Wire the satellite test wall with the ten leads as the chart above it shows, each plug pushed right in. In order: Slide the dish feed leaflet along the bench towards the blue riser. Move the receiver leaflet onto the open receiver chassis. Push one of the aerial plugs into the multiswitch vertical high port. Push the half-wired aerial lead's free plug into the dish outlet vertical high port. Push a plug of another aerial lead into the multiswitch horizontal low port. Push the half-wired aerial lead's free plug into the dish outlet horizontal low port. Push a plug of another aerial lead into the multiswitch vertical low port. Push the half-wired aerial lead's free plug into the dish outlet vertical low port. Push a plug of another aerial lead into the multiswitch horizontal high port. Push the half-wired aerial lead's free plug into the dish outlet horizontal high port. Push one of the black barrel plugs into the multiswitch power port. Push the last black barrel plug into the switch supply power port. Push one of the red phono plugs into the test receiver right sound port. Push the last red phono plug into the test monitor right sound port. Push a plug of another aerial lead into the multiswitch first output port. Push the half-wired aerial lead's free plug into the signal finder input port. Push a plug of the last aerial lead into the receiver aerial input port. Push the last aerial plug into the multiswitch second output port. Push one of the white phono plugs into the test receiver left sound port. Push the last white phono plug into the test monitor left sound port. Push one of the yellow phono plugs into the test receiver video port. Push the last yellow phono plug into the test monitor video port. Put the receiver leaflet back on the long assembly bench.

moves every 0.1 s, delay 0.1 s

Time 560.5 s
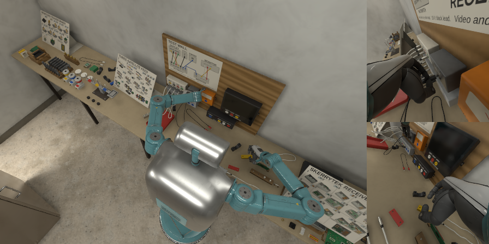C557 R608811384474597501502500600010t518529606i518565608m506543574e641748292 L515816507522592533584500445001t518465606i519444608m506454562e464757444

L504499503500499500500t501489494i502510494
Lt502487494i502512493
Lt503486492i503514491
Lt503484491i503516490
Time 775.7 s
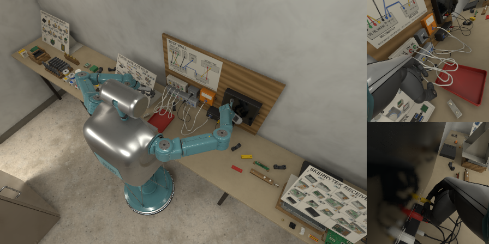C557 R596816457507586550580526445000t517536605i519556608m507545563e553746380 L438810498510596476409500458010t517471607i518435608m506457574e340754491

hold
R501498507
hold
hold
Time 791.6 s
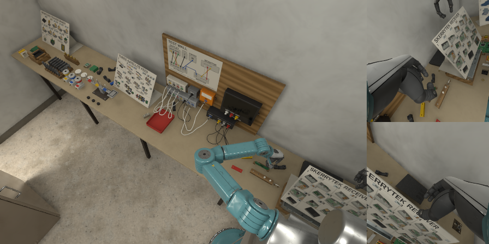C557 R719759327483595475553530579035t515521624i521571626m504571625e729717248 L626772355510596476409499458010t517471607i518435608m506457574e528727342

hold
hold
R499507498i500498500
R497514496501500500500t500506499i500495499m500498499
R494520494t500504500i500497500m500496500
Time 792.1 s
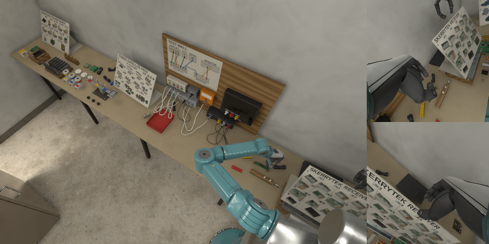C557 R719761326484595475553530579034t515522624i521570626m504571625e729718248 L626772355510596476409499458010t517471607i518435608m506457574e528727342

R493522492i500495500m500495500
R493522491t500502501
R494521491t500502501m500496500
R495518492t500503500
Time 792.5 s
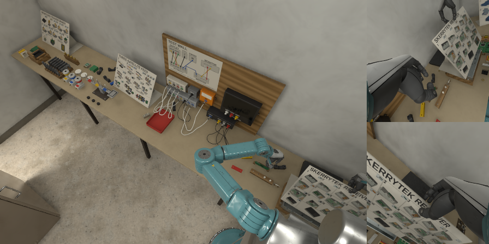C557 R716771322484596476553529579024t516526624i521565625m505566625e730724244 L626772355510596476409499458010t517471607i518435608m506457574e528727342

R496513494t500505499i500496499
R498507497t500510497i500493498m500497499
Rt500501500i500499500m499500500
Rt500503500i500499500m500499500
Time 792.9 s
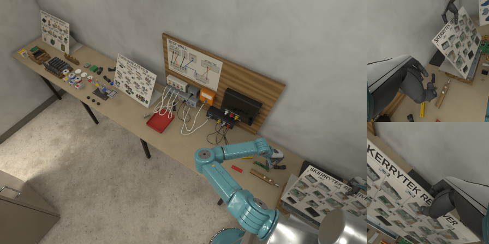C557 R715775321483596476553529580015t516532623i521561624m504563625e730726242 L626772355510596476409499458010t517471607i518435608m506457574e528727342

Rt499496501i500502501
Rt500502501i500497501m500496501
hold
Rt500503500i500495500m500495500
Rt500505500i500494500m500494500
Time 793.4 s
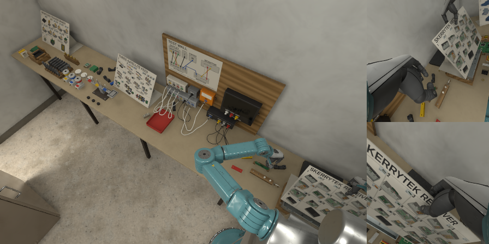C557 R715775321483596476553529579012t515533624i521559626m504560626e730726242 L626772355510596476409499458010t517471607i518435608m506457574e528727342

Ri500494500m500494500
Rt500504500i500494500m500494500
Rt500504500m500495499
Rt500504500i500498499
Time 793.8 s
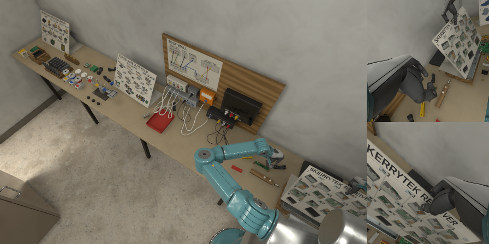C557 R715775321483596476553529579001t516537624i521553626m504553626e730726242 L626772355510596476409499458010t517471607i518435608m506457574e528727342

Rt501512496i499490496m500496498
Rt503525489i498482492m501492496
Rt504534481i497476487m501488493
Rt504532482
Rt504533483i496475487m500487493
hold
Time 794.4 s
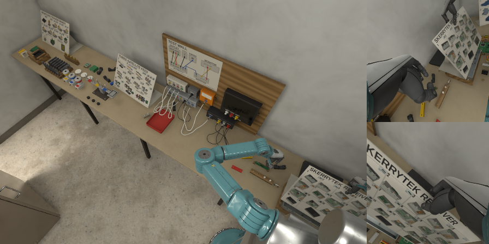C557 R715775321483596476553529579000t516540624i522551626m505552625e730726242 L626772355510596476409499458010t517471607i518435608m506457574e528727342

hold
R500499501
hold
hold
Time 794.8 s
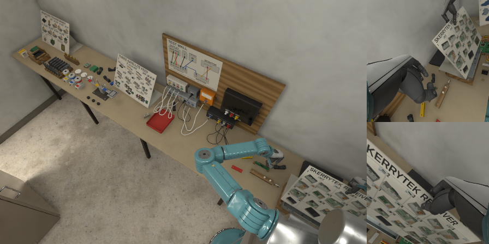C557 R715775321483596476553529579000t515540624i522551626m503551625e730726242 L626772355510596476409499458010t517471607i518435608m506457574e528727342

hold
R497497496501500499500
R494494492
R490490485502501498500e507494488
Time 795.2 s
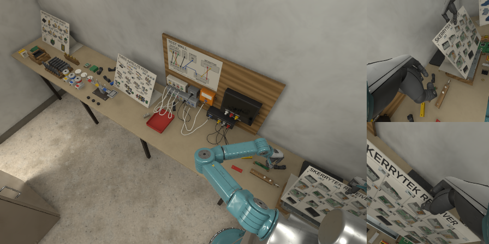C557 R713774319484596477553528580000t515539624i522551626m503551625e730726241 L626772355510596476409499458010t517471607i518435608m506457574e528727342

R486488480503501497500e508495484
R484487476504500497500
R483487475504500498500
R485484477503500498500
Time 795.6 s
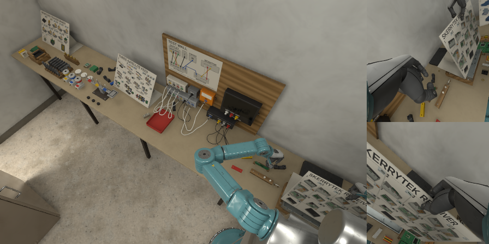C557 R708769311488598482555522581000t515539624i521550625m503551625e733725235 L626772355511596476409499458010t517471607i518435608m506457574e528727342

R487481481503500498500
R489474485
R491469488
R489473484499499500500
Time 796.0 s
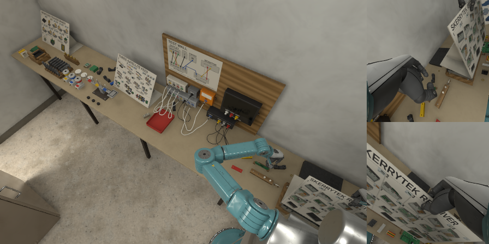C557 R703760303490599486556517581000t515539624i521550625m503551625e735723230 L626772355510596476409499458010t517471607i518435608m506457574e528727342

R486483479
R487492480500499500500
R490497484
R494499492
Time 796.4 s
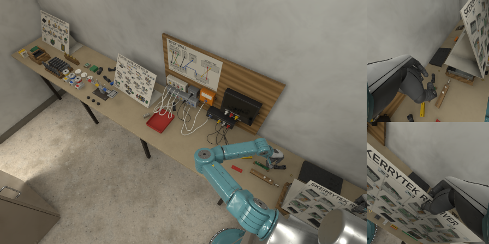C557 R697754295491599486554516582000t515539624i521550625m503551625e736720228 L626772355510596476409499458010t517471607i518435608m506457574e528727342

hold
R500499500
hold
Rt505534482
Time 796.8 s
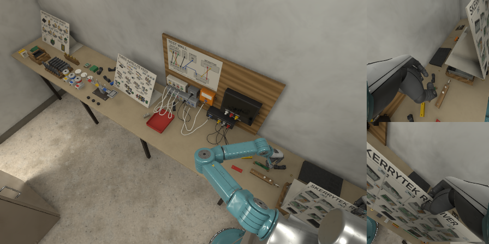C557 R697754294491599486554517582000t515539624i521550625m503551625e736720228 L626772355510596476409499458010t517471607i518435608m506457574e528727342

B500503500
B500509500
B500515500
B499520500
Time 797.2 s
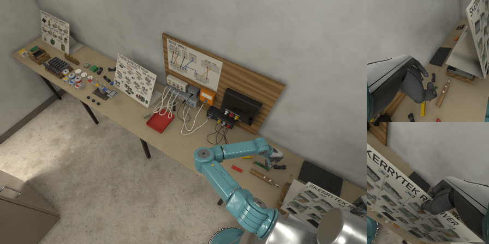C557 R695754295490599486554517582000t515539624i521550625m503551625e735720229 L624772356510597476409499458010t517471607i518435608m506457574e526727342

B499526500
B499532500
B499537500
B499542500
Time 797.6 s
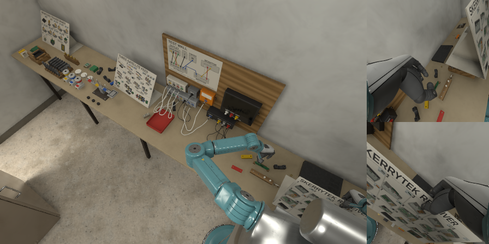C557 R684754302490599486554517582000t515539624i521550625m503551625e725720235 L613772363510597476409499458010t517471607i518435608m506457574e517727349

B499546500
B498550500
B498555500
B498559500
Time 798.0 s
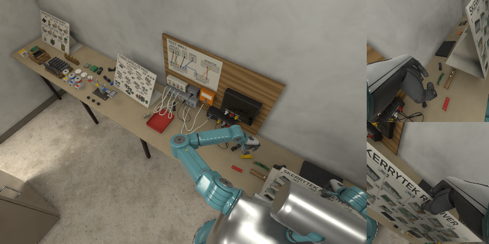C557 R666754314490599486554517582000t515539624i521550625m503551625e708720246 L595772375510596476409499458010t517471607i518435608m506457574e499727360

B498561500
B498564500
B498567500
B498568500
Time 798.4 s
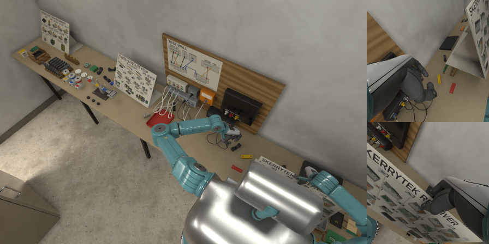C557 R642754329491599486554517582000t515539624i521550625m503551625e685720261 L571772390510596476409499458010t517471607i518435608m506457574e476727374

B498569500
B498571500
B498572500
B498571500
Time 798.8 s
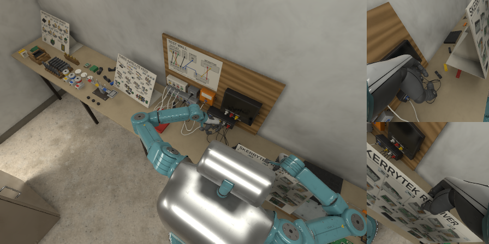C557 R615754346491599486554517582000t515539624i521550625m503551625e658720278 L544772407510596476409499458010t517471607i518435608m506457574e450727391

B498570500
B498569500
B498568500
B498566500
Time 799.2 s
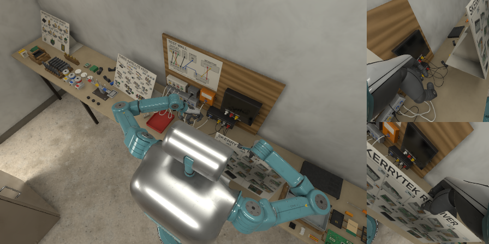C557 R589754363491599486554517582000t515539624i521550625m503551625e631720295 L518772424510596476409499458010t517471607i518435608m506457574e423727409

B498563500
B499560500
B499557500
B498553500
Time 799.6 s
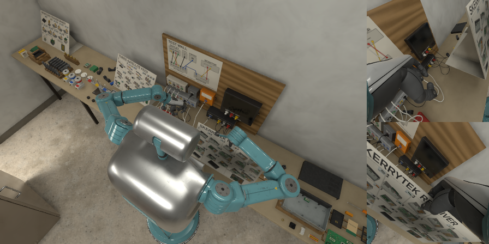C557 R562754380491599486554517582000t515539624i521550625m503551625e602720314 L491772441511596476409499458010t517471607i518435608m506457574e393727428

B498549500
B499544500
B499540500
B499535500
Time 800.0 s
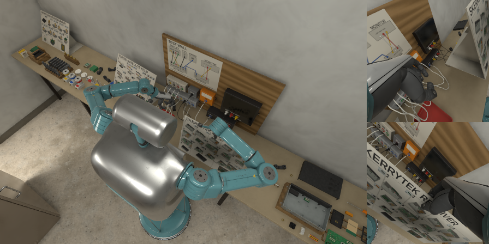C557 R545754391491599486554517582000t515539624i521550625m503551625e585720325 L474772452511596476409499458010t517471607i518435608m506457574e376727439

B499529500
B499523500
B500518500
B500512500
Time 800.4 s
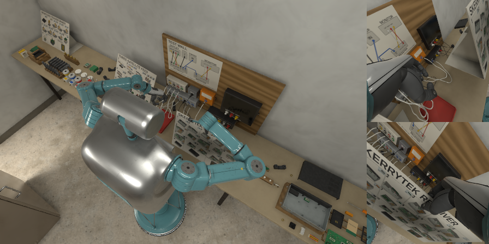C557 R536754397491599486554517582000t515539624i521550625m503551625e577720330 L465772458511596476409499458010t517471607i518435608m506457574e368727443

Rt504535481 B500506500
hold
hold
R494499502500499500500
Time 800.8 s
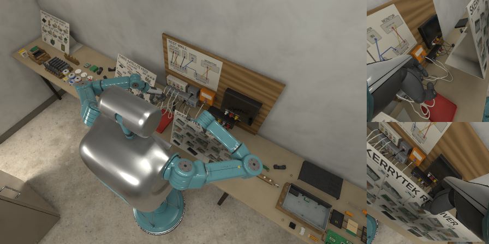C557 R535754398491599486554517582000t515539624i521550625m503551625e574720332 L464772459511596476409499458010t517471607i518435608m506457574e365727445

R486499506500497500500
R476499511500495500500
R470500513500493500500
R467500514500492500500e490495532
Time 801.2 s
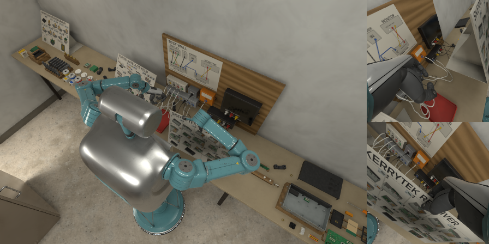C557 R527754401492599486550517585000t515539624i521550626m503551625e573721337 L464772459510596476409499458010t517471607i518435608m506457574e366727445

R468500513500493500500e490490531
R474499511500495501500e490494525
R482499507500496501500
R491499503
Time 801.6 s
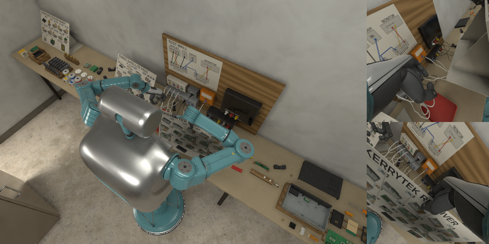C557 R515754406493599485542517589000t515539624i521550626m503551625e568719350 L463772459510596476409499458010t517471607i518435608m506457574e366727445

R497499501500499500500
hold
hold
R501507500
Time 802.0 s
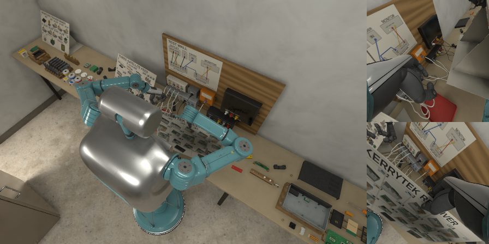C557 R514754407493599484540517590000t515539624i521550626m503551625e567719352 L464772459510596476409499458010t517471607i518435608m506457574e366727445

R501516500500501500500
R500528500
R500538500
R500543500
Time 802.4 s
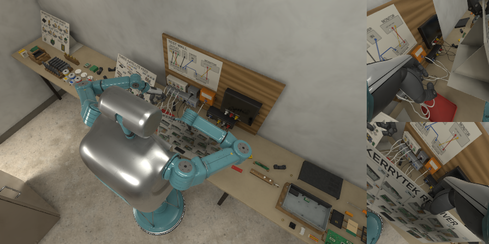C557 R514763407493598484541517590000t515539624i521550626m503551625e567723351 L464772459510596476409499458010t517471607i518435608m506457574e366727445

R500543500
R500538500e496515492
R500532500e497511494
R500525500
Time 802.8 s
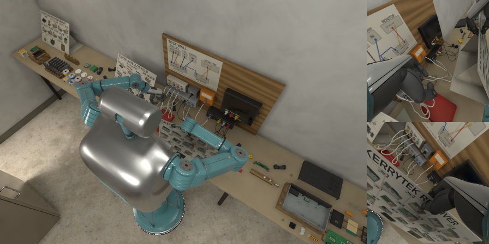C557 R514783407493598484541517590000t515539624i521550626m503551625e565733346 L464772459510596476409499458010t517471607i518435608m506457574e366727445

R501519502
R504513508498500501500
R507510516497500501500
R510508523497500502500
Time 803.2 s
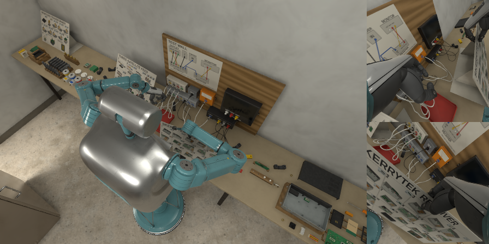C557 R516790410492598482541520589000t515539624i521550626m503551625e563735346 L464772459510596476409499458010t517471607i518435608m506457574e366727445

R511507525496500502500
R510505521497500502500
R506504515498500501500
R503502508
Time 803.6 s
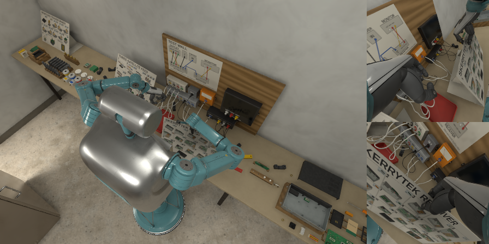C557 R519792418489597477540525588000t515539624i521550626m503551625e561735350 L464772459510596476409499458010t517471607i518435608m506457574e366727445

hold
hold
hold
hold
hold
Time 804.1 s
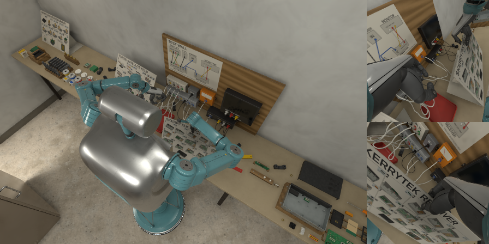C557 R520793420490597477540525588000t515539624i521550626m503551625e561735351 L464772459510596476409499458010t517471607i518435608m506457574e366727445

R500500499
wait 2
R500501500
R501502502
R502503503499500500500
R502503504
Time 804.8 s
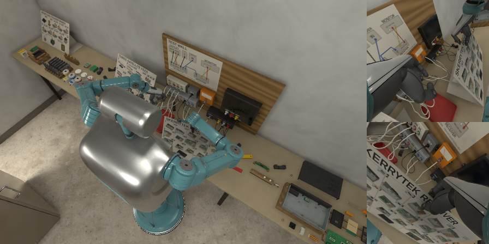C557 R520793420490597477540525588000t515539624i521550626m503551625e561735351 L464772459510596476409499458010t517471607i518435608m506457574e366727445

R502503504499501501500
R502503504499500501500
R502504504499500500500
R502504504499500500500
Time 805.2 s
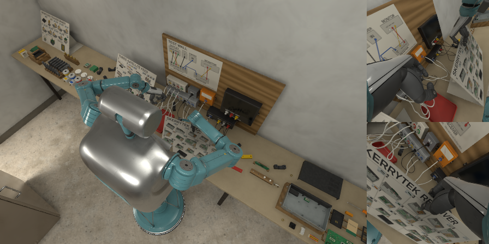C557 R521794422489596475540527587000t515539624i521550626m503551625e560735353 L464772459510596476409499458010t517471607i518435608m506457574e366727445

R502504504
R502504504499500500500
R502504504
R502504504499500501500
